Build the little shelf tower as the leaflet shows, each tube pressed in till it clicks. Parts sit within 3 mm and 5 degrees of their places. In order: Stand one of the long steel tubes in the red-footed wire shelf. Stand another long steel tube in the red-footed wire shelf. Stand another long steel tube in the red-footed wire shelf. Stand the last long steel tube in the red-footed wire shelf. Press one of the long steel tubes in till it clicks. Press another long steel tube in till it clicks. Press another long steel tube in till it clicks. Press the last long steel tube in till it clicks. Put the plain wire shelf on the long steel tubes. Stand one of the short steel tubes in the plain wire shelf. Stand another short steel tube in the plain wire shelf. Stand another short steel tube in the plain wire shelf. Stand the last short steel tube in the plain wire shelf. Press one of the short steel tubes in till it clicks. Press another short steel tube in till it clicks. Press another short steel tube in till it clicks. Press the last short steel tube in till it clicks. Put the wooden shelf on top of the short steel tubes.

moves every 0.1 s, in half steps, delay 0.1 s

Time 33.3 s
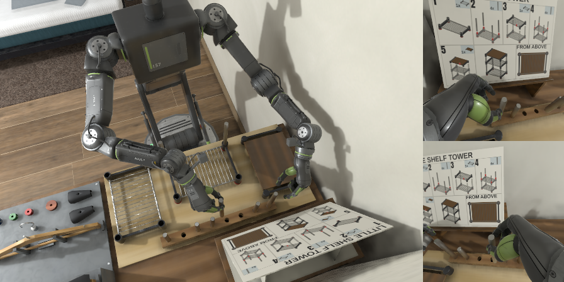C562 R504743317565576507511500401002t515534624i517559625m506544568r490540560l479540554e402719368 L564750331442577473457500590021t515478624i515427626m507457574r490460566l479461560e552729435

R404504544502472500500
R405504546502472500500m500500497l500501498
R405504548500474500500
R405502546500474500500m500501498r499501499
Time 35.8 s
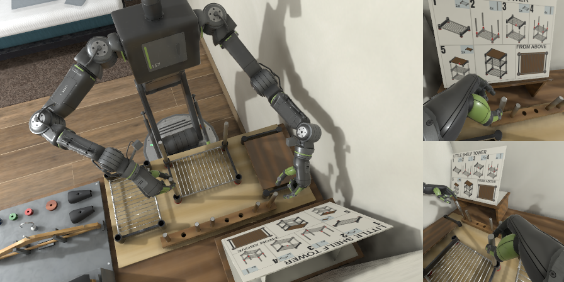C562 R463744336558576531547500412003t517534624i516560625m507545563r490543556l479541552e357715381 L564750331443577473457500590021t515478624i515427626m507457574r490460566l479461560e552729435

hold
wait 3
R498498500 L494502499t500498500i500503499
R498500498 L487508496t501493499i501509498m500500499r500500498l500500498
R497502496 L485514495t500498500i500503499m500500501r500500499l500500499
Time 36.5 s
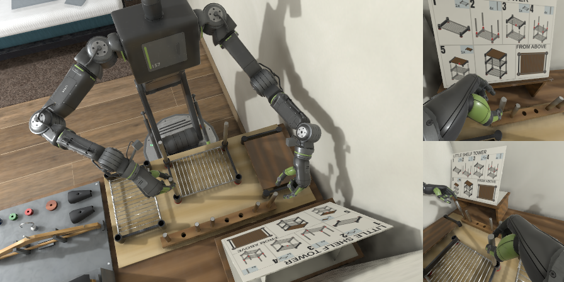C562 R463744336558576531547500412003t517534624i516560625m507545563r490543556l479540553e357715381 L563751330442577473457500590020t515477624i515429625m507457574r490460566l479461560e552729435

R497504496 L485516495t501493499i501507499m500500499r500500498l500500498
R497506496 L483516495t500500501i500499501m500500501r500500501l500500501
R498508498 L483516497t500494499i500505499m500500498r500500499l500500499
R500510500 L487514498t499504501i499496501m499500501r500500502l500500501
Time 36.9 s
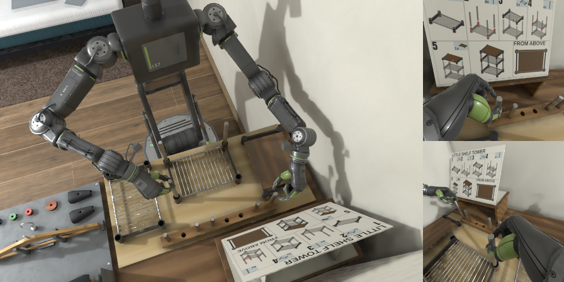C562 R462746335558576531547500412003t517534624i516560625m507545563r490543556l479540553e357715381 L560754328443577473457500590011t516472623i516435624m507457573r490460565l479461558e550730434

R500512502 L492512499r500500501
R501508504 L494506501
hold
hold
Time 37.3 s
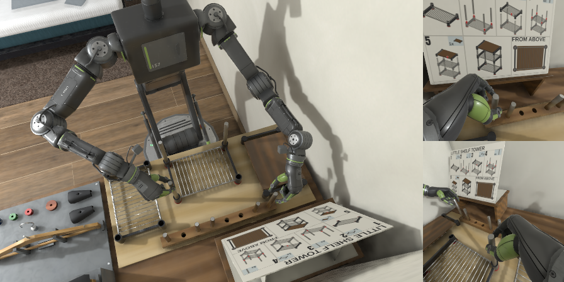C562 R462749334558576531547500412003t517534624i516560625m507545563r490543556l479540553e357717381 L558757328443577473457500590017t515475624i515431625m506457574r490460566l479461559e549732434

hold
hold
hold
R500496502
hold
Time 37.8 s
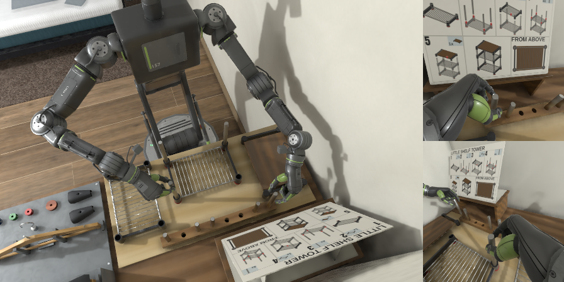C562 R462749334558576531547500412003t517534624i516560625m507545563r490543556l479540553e357717381 L558757328443577473457500590017t515476624i515431625m506457574r490460566l479461559e549732434

R500496502
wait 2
R500512502t501508498i501492498l500499501 Lt500494500i499504500
R500524502t501500500i500499500l500500501
R500518502t500498500i500502500l500501500 L500496502t500494500i500505500
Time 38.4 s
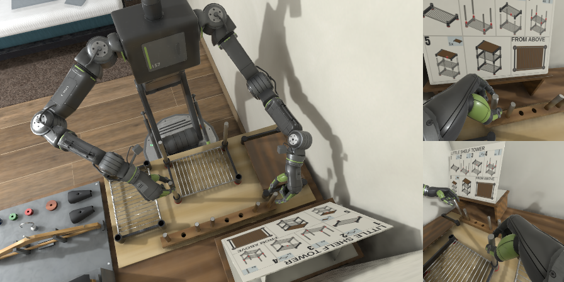C562 R462749334558576531547500412003t517534624i516560625m507545563r490543556l479540553e357717381 L558757328443577473457500590016t515475624i515431625m506457574r490460566l479461559e549732434

R498502500t500496500i500504500l500501500 Lt500495500i500505500
R492482499t500490500i500511500m500500502r500499502l500500501 Lt500496500i500505500
R485466495t499489500i499511500m500500504r500498506 Lt500496500i500505500
R477454494t499492500i499507500m500500506r500499504l500500502 Lt500495500i501505500
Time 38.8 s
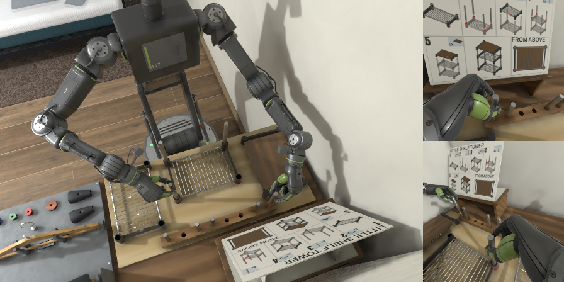C562 R461750334558576531547500412014t517527624i516567626m507545564r490543557l478540554e357716382 L558757327443577473457500590005t515467625i515438626m506457574r490460566l479461559e549732434

R473452497m500500506r500497504l500500502 Lt500497499i500503499
R477464510500502500500t499499500m500500506r500498504 Lt501492497i501508497m500500498r500500498l500500499
R486482523m500499505l500500502 L499494504t501487495i502513495m501500497r500500497l501500497
R493492519e489490506 L501472504t502485495i503515495
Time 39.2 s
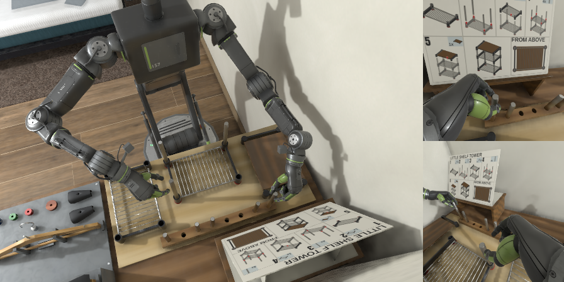C562 R456742334558576530546500411022t516521624i515572626m507544572r490540563l478540556e352713384 L558757327443577473457500590003t515466624i516440625m506456573r490460565l478461559e549732434

Rr500500502l501500502e500492498 L501446504t502484495m500500497r500500497
L494426509500504500500i502515495m500500497r500500497l501499497
R500498502 L482424522500510500500m500500497
Rr500501501l500500501 L461448544500518500500i502516494m500500497r500500497
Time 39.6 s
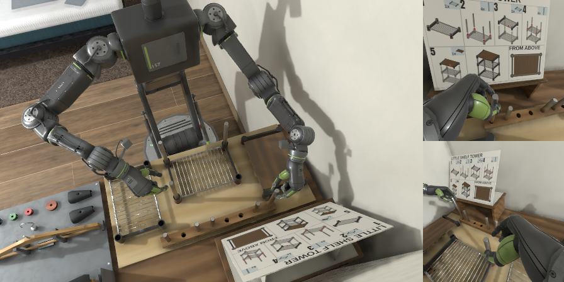C562 R456741335558576530546500411022t515521624i515572626m507544574r490540565l479540558e352712384 L557745329442577474459500591002t515465624i516440625m506456570r490460561l479460555e551729434

L442480563500528502500t502484494m500500497r500500497l500500498
Rl500499501 L434498573500530502500m500500497l500500498
L432502573500528502500m500500497r500499498l500500498
L432502573500526502500
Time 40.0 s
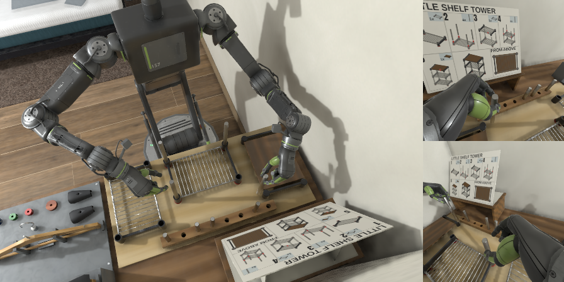C562 R455741335558575531546500411022t515521624i515572626m507544574r490540566l478540559e352712384 L546741340439577484475500597002t515465624i516440625m507456566r491460559l479460553e553734440

L433500571500524502500m500499497r499499499l500499499
L445500559500518500500
L459500544500514500500r499499499
L480500524500508502500
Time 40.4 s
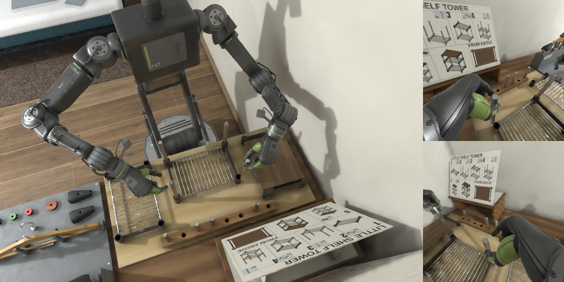C562 R455741335558575531546500411022t515521624i515572626m507544574r490540566l478539559e352712384 L531741354437577494491501600002t515465624i516440625m507455563r490459557l479459552e553742448

L496498509r500499499l500499499
hold
hold
Lr500498499
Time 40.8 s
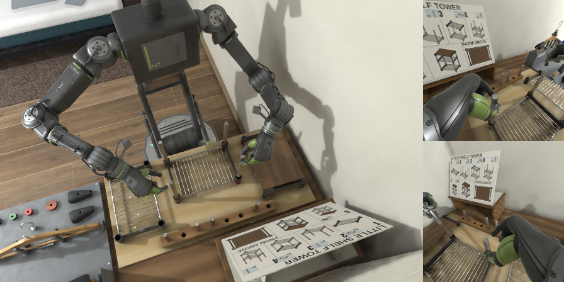C562 R455741335558576531546500411022t515521624i515572626m507544574r490540566l478539559e352712384 L529742357436577496495500600002t515465624i516440625m507455563r490458556l478458551e553743450

hold
L500498502
L502498500
hold
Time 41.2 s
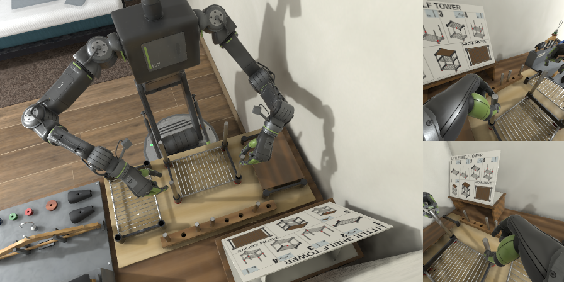C562 R455741335558576530546500411022t515521624i515572626m507544574r490540566l478539559e352712384 L529742357436577497495500600002t515465624i516440625m507455563r490457555l478458551e553743450

L500498502
hold
hold
Ll501501502
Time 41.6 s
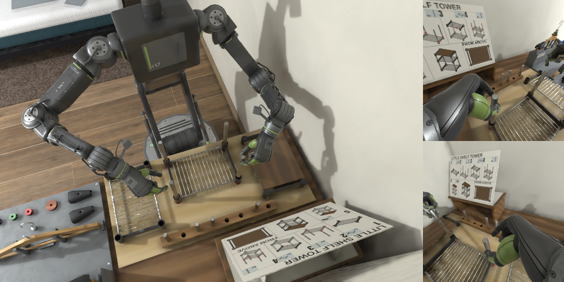C562 R455741335558576530546500411022t515521624i515572626m507544574r490540566l478539559e352712384 L529742357436577497495500600002t515465624i516440625m507455563r490457556l478459551e553743450

hold
hold
Ll501501501
hold
Ll501501501
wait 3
L500500502
L500504502
L501508504
L501510504
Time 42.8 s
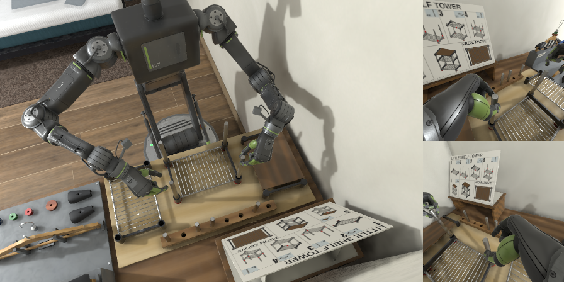C562 R455741335558576530546500411022t515521624i515572626m507544574r490540566l478539559e352712384 L529743357436577497495500600002t515465624i516440625m507455563r490456556l479460553e553743450

L502512502
L500514502
L500508502
hold
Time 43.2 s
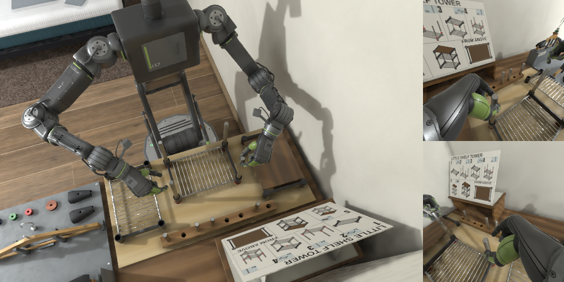C562 R455741335558576530546500411022t515521624i515572626m507544574r490540566l478539559e352712384 L529745357436577497495500600002t515465624i516440625m507455563r490456556l479460553e553744451

hold
hold
R495488505491500504500 L500512502t501487496i502513496l500501501
R491478506481500507500 L498524502t501495499i501505499
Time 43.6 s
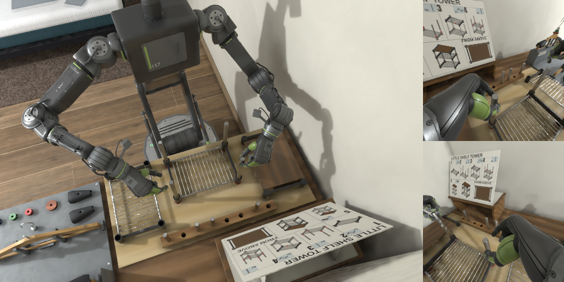C562 R455741335558576530546500411022t515521624i515572626m507544574r490540566l478539559e351711384 L529746357436577496495500600003t515465624i516440625m507455563r490456556l479460553e552745451

R491472506474498511500 L499518504t500501500i500499500l500499500
R493472507470498514500 L503500504t500503500i500497500l500499500
R499474508468498514500 L513476502t500505500i499495500
R505478507468496514500 L525454504t500512500i499488500m500500502r500501502l500500502
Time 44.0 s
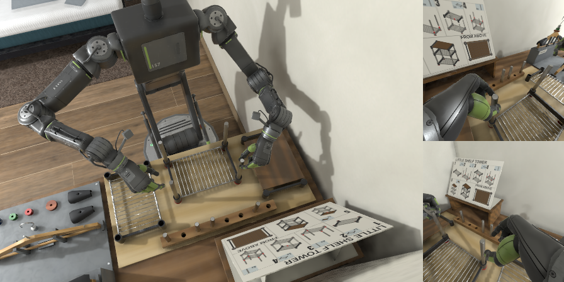C562 R453736335551585513548485414022t515521624i515572626m507544574r490540566l478539559e349708385 L529749357436577497495500600006t515468624i516438626m507455563r490456556l478460553e552745451

R513486506468494514500 L528442509495504495500i499491500m500501507r500503504
R521490506466494514500 L523440516488510490500t500507500i500494500m500501505r500503507l501502503
R529498505468494514500 L508450523483514487500m500500506r500501504l501502503
R538504505468492514500 L496460525479516483500m500500506r500500502l501501503
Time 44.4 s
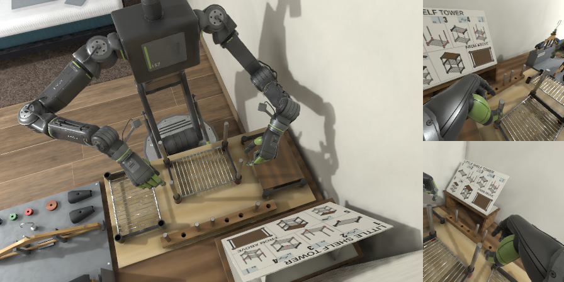C562 R456734335541591493554469421022t515521624i515572626m507544574r490540566l478539559e352709383 L534737359440580495500506600021t515478624i515428626m507456568r490460561l479461556e557740451

R546512506468492512500 L488474523476516482500r500500502
R553518503470492512500 L485482517476516482500m500500502
R551520503475492511500 L483488509476518482500m499500501r500500502l500500501
R541518503481492507500 L482494503476518482500r500500502l500500501
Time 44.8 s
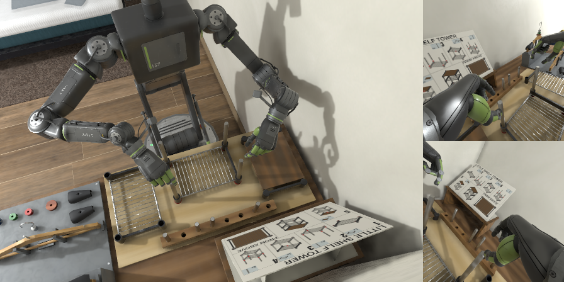C562 R465736335535591476561459432022t515521624i515572626m507544574r490540566l478539559e359714379 L532732362450586488512521597021t515478624i515428626m507456573r490459563l479462558e558741453

R523510502 L479500498476516482500m500500501r500500502
L477502494476516482500r500500502l500499501
R498498502498500500500 L476502492474516480500
L478506490474514480500
